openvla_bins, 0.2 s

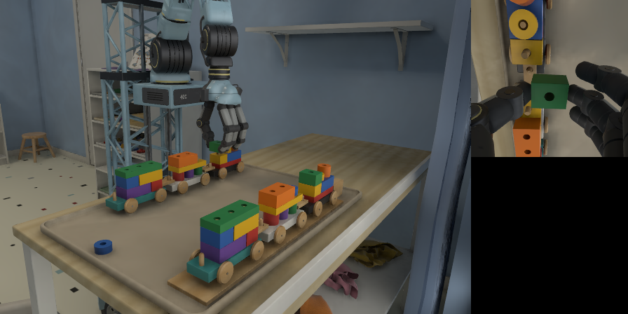R -49 -44 1041, -2 97 25, 78 17 -61, 36, tips 0 -31 177, 30 38 178, 0 28 179, -30 38 178. Base. Camera 357, 2 -97 -26

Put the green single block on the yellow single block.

127 115 151 128 125 127 36 128 128 128 128 128 128 128 128 128 128 128 128 128 128 128
